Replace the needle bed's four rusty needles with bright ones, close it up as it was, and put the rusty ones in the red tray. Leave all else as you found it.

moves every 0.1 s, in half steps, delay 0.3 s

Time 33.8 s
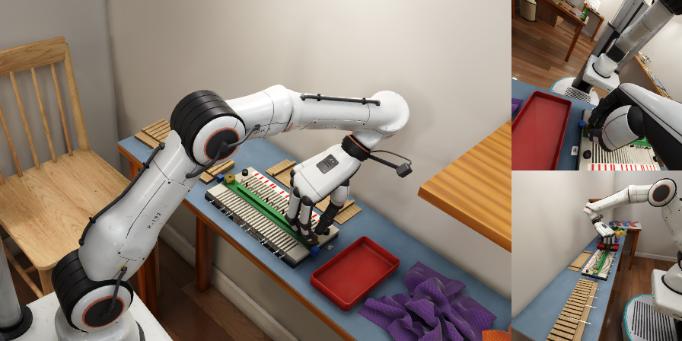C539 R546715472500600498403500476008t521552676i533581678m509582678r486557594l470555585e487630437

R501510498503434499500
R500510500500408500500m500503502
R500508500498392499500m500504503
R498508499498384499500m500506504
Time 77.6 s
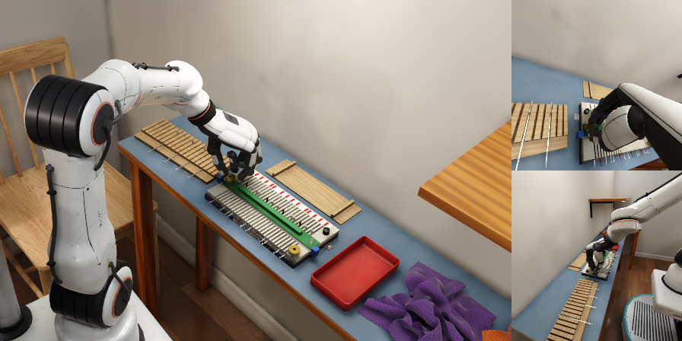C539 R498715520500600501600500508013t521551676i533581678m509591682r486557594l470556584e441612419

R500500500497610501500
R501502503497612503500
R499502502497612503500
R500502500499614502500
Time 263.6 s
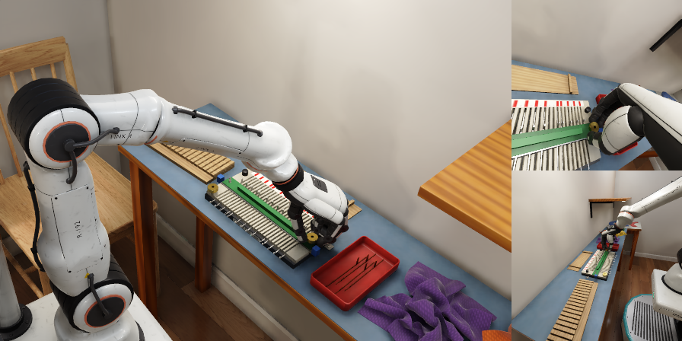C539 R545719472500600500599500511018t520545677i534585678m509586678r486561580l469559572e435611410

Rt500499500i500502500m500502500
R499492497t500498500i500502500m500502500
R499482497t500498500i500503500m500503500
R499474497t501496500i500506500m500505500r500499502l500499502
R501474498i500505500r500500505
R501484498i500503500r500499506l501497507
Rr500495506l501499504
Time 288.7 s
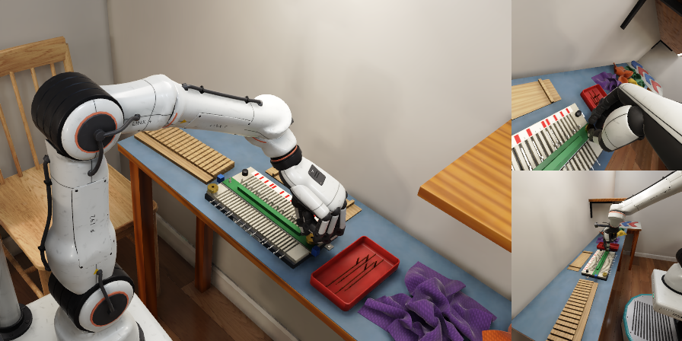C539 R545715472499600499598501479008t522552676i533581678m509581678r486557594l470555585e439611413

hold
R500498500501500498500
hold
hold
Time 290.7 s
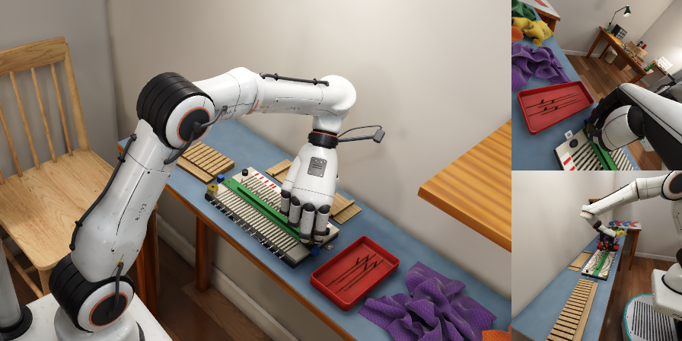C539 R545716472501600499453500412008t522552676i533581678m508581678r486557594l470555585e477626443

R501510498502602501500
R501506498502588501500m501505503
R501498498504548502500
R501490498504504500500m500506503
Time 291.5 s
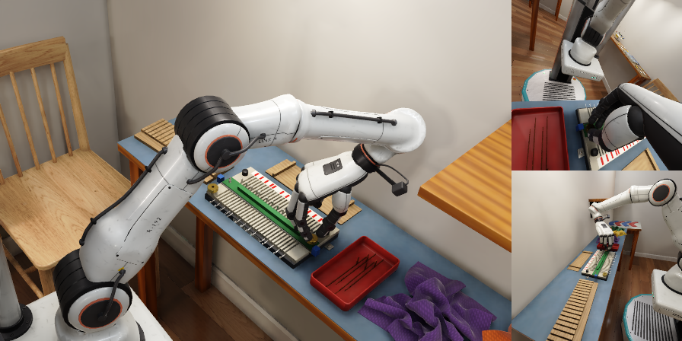C539 R546715472500600500402500483010t522552676i533581678m509585680r486557594l470555585e487630437

R498498499498386499500
R496496500498384499500
R496498498496384498500
R496498498499386497500
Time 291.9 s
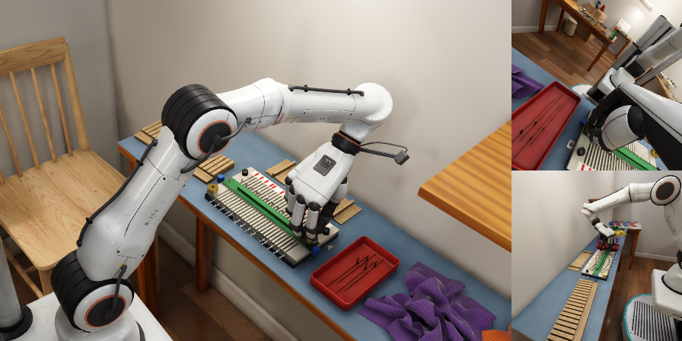C539 R546715472500600501445501417008t522552676i533581678m509582678r486557594l470555585e479627442

R498498499499386497500
R499496497499388497500
R497496497501392498500
R497496497501394498500
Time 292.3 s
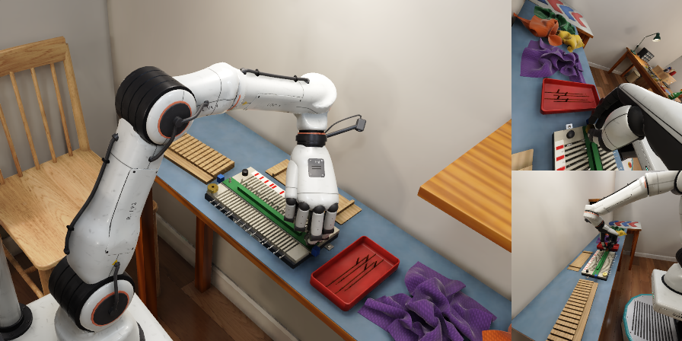C539 R545715472499600500529501404008t522552676i533581678m509582678r486557594l470555585e461617434

R497498497501402498500
R496498498501414498500
R499496497503420499500
R499500497503436499500
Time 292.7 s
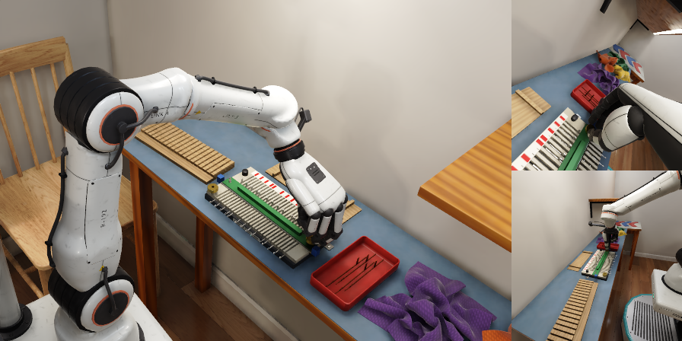C539 R545715472499600499588501453008t522552676i533581678m509582678r486557594l470555585e444612418

R501508498503464497500
R501514498503500497500
R498512499503540499500
R496510498500568500500
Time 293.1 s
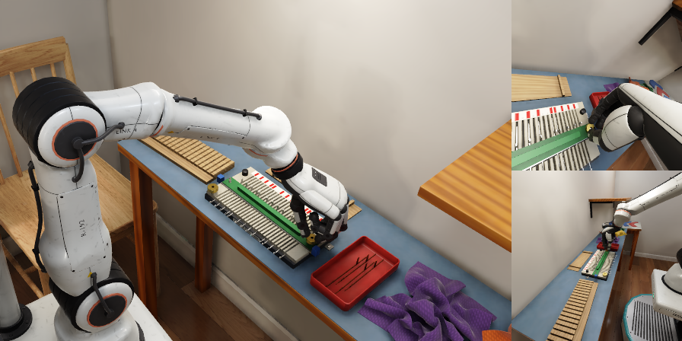C539 R545716472499600499600501497008t522552676i533581678m509582678r486557594l470555585e437611411

R497510501499584502500
R497510501499596502500m500502501
R497510501499600502500
R499510502499606502500m500502502
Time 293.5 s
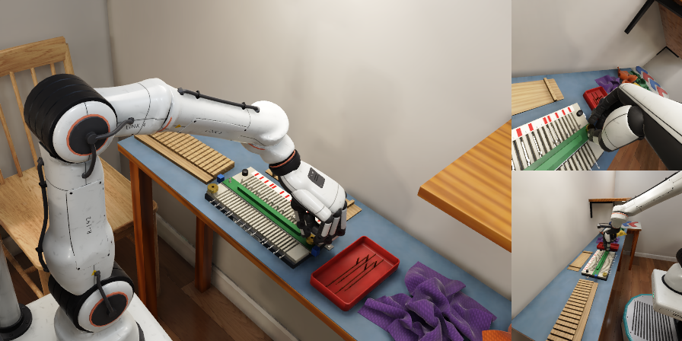C539 R545716472501600500590500456008t522552676i533581678m509580677r486557594l470555585e443612417

R499510502499610502500m500502502
R499510502500614504500
R499510502500618504500
R499510502501620503500
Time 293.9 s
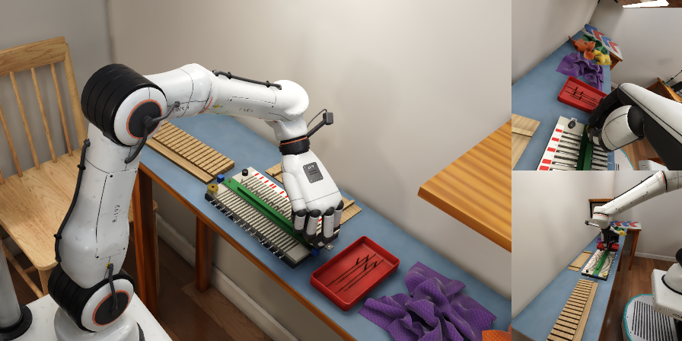C539 R545716472502600500533499405008t522552676i533581678m509581677r486557594l470555585e460616433

R499510502502616501500m500501502
R502510501504616502500m500501502
R503510499504616502500
R503510499502610501500
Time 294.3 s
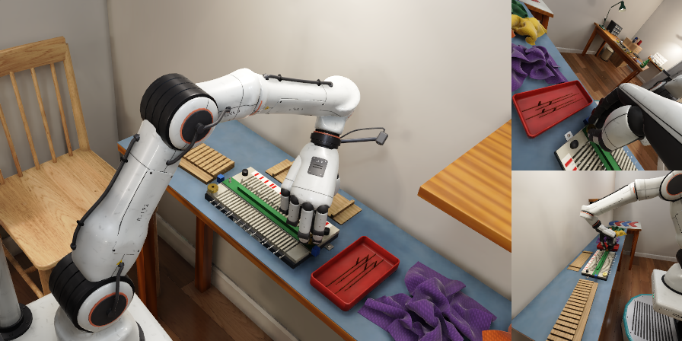C539 R545716472501600499447500415008t522552676i533581678m509582677r486557594l470555585e478627443

R501510498502602501500
R501510498504576502500
R503508499504534500500m500503503
R502508501503510499500
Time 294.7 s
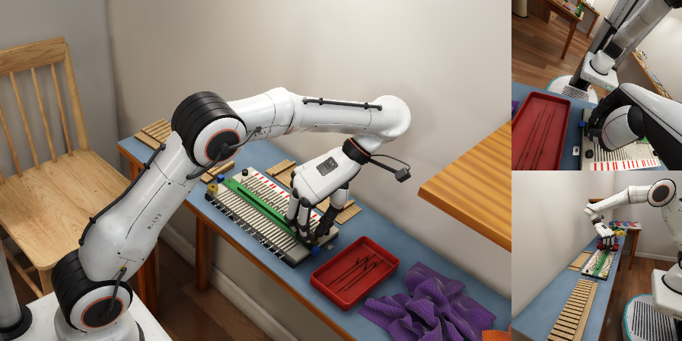C539 R545716472500600498401500483008t522552676i533581678m509581677r486557594l470555585e487630438

hold
hold
R501500503
R501492503500494500500
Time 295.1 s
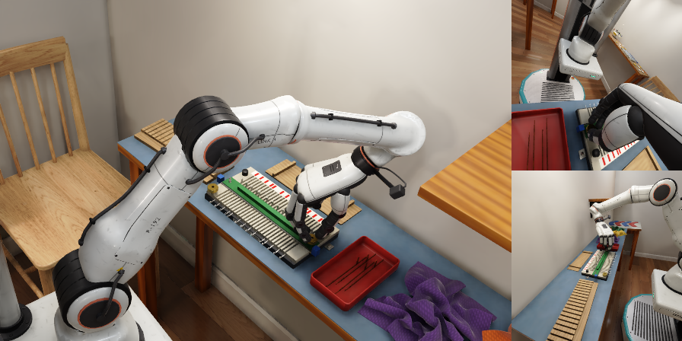C539 R545716472500600500400500498008t522552676i533581678m509582678r486557594l470555585e488630435

R499492502500460500500
R498496499501426498500m500500499
R497498501501406498500m500498498
R497498501498392499500
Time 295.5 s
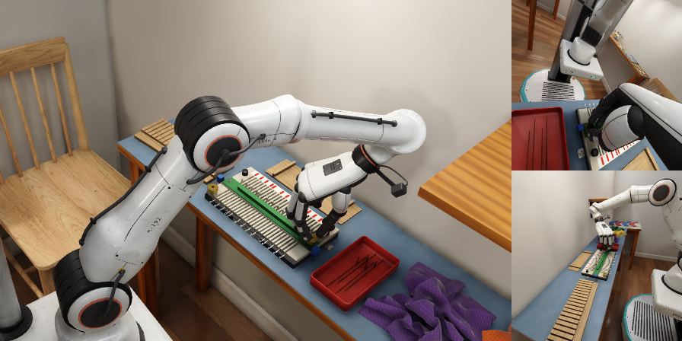C539 R546715472499600500401500485009t522552676i533581678m509584680r486557594l470555585e488630437

R496498500496386498500
R496498498498384499500
R497498497498384499500
R497498497498384499500
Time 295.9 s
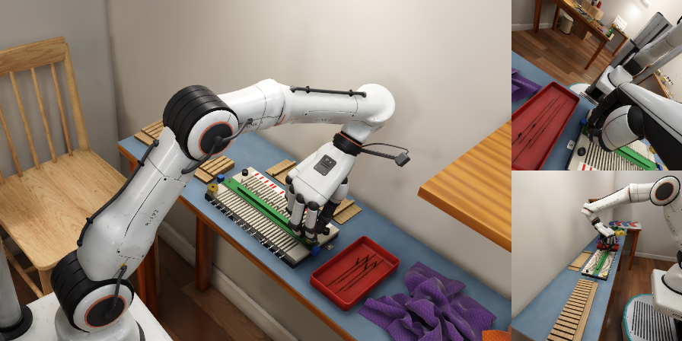C539 R546715472500600501433501426008t522552676i533581678m509582678r486557594l470555585e483629442

R496496498499384497500
R498496499499386497500
R498496499501392498500
R497498497501396498500
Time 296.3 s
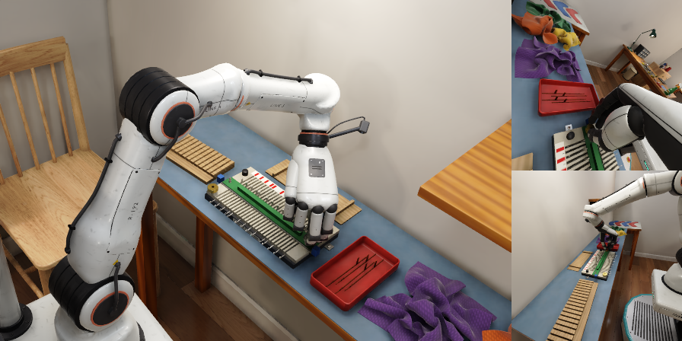C539 R545715472499600500525501403008t522552676i533581678m509582678r486557594l470555585e462617435

R497498497502400496500
R497498497503410499500
R499496497503420499500
R499498497503430497500
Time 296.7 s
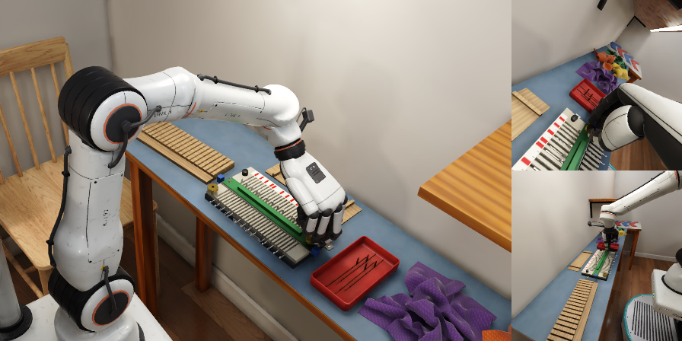C539 R545716472499600499587500451008t522552676i533581678m509582678r486557594l470555585e445612418

R499506497503458497500
R499514497503492499500
R500512500503532499500
R498512499500566500500
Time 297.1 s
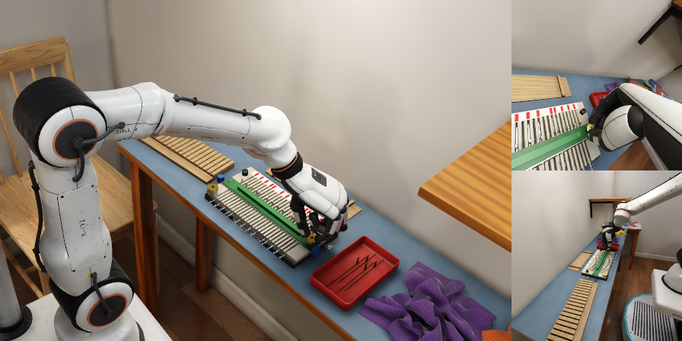C539 R545716472500600499600500498008t522552676i533581678m509582678r486557594l470555585e436611410

R496510500500582500500
R496510500499594502500
R498510499499600502500
R498512499498606504500
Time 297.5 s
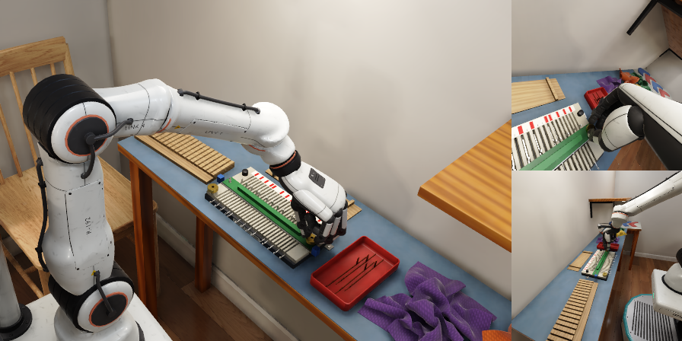C539 R545716472501600501591499459008t522552676i533581678m509581677r486557594l470555585e443611416

R497510501498612504500m500501502
R497510501500614504500
R497510501501616503500
R496512500501616503500
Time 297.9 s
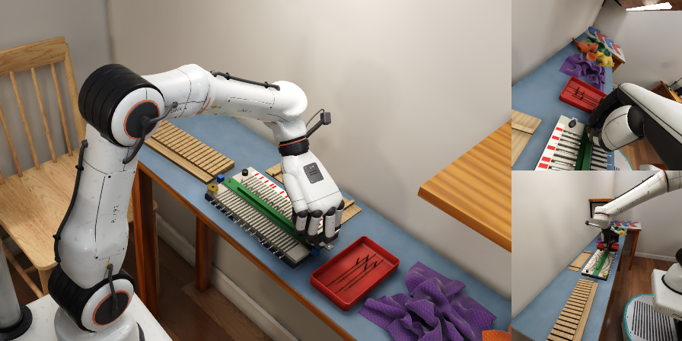C539 R546716472502600500536499407008t522552676i533581678m509582677r486557594l470555585e459616433

R495512502503618503500
R496512505503618503500
R500504500503616503500m499498499
R501504498503612503500
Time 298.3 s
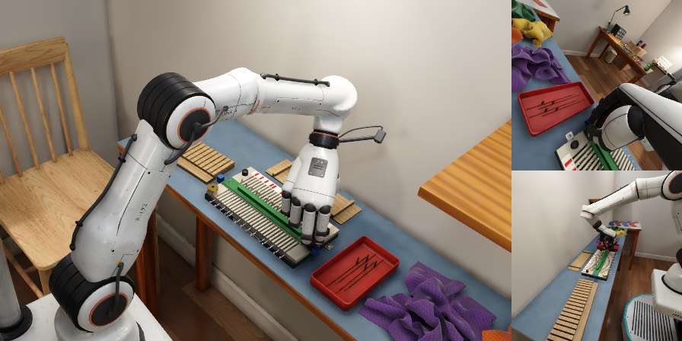C539 R545717472502600499450500413009t521552676i533581678m509584679r486557594l470555585e477626443

R501504498504602502500t501499501m500497499
R499500497504586502500m500497499
R498490499504544502500t502500501
R498484499503498499500t502501500m500496498
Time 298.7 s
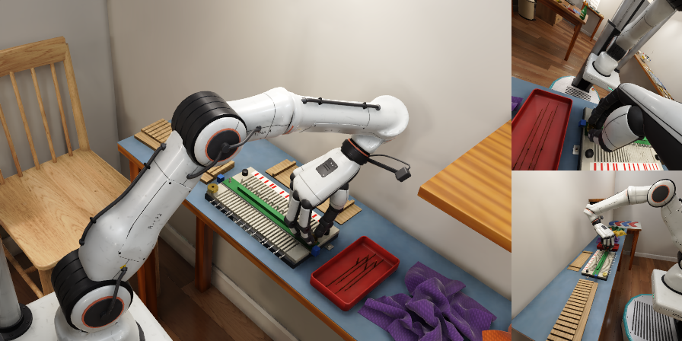C539 R546717472501600499402500479009t520551676i533580677m508583679r486557594l470555585e488631438

R498488499503450499500
R498494499502418501500m500499499
R497500501500400500500m500502500
R497500501498392499500
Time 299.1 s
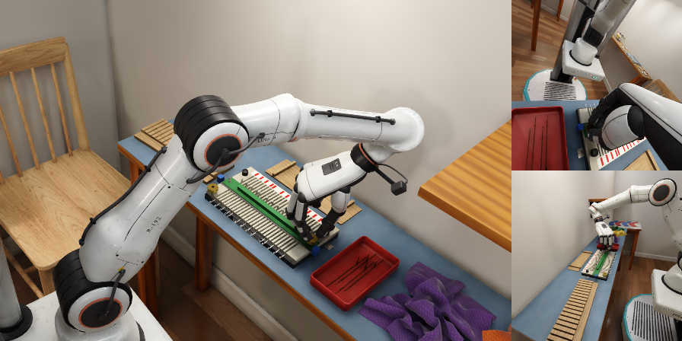C539 R546715472500600500402500481007t522551677i533581678m509580677r486557594l470555585e487630437

R496498500498384499500t499500500
R496498498498382499500
R497498497496384498500
R499498497497382497500
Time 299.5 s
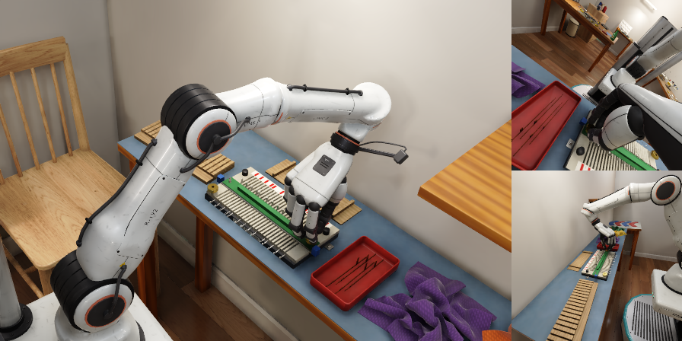C539 R545715472500600501447501415008t522551677i533581678m509581677r486557594l470555585e478626442

R498496499499386497500
R496496498501388498500
R496498498501392498500
R497498497501398498500
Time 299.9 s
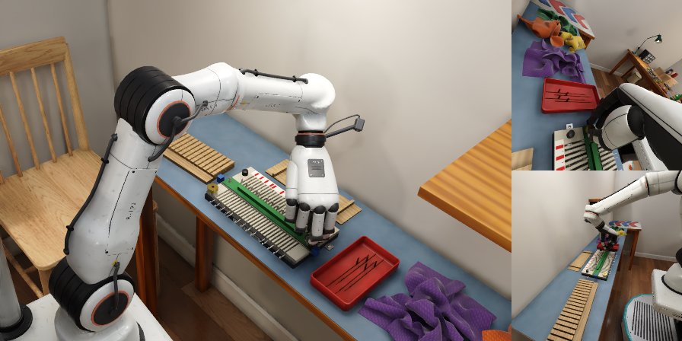C539 R545715472499600500531500405008t521551677i533581678m509582677r486557594l470555585e461617434

R497496497501402498500
R497496497503416499500
R499498497503422499500
R501498498503436497500
